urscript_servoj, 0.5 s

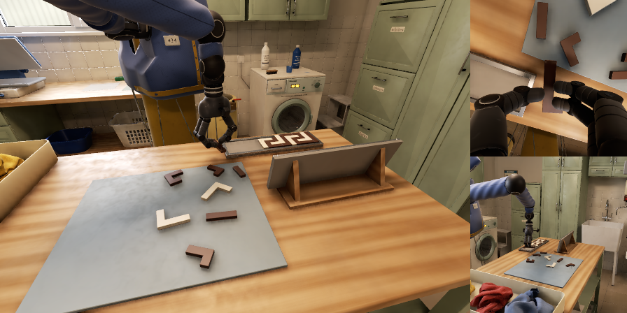R joints 105 34 -115 124 -70 2 -85, 608 -127 69, 0 0 -100, -13 -99 0, 12, tips 0 -18 159, 15 17 160, -15 17 160. Torso joints 677. Camera 1202 -486 430, -69 51 -52, 60 80 -1
servoj([1.8402, 0.5897, -2.0023, 2.1666, -1.2232, 0.0265, -1.4751])
rq_move(235)
set_thumb([0.000, -0.018, 0.159])
set_index([0.015, 0.017, 0.160])
set_middle([-0.015, 0.017, 0.160])
set_torso([0.677])

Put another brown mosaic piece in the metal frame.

servoj([1.8274, 0.3209, -1.9725, 2.0650, -1.1765, 0.0591, -2.0441])
rq_move(255)
set_thumb([0.000, -0.013, 0.156])
set_index([0.015, 0.013, 0.158])
set_middle([-0.015, 0.013, 0.158])
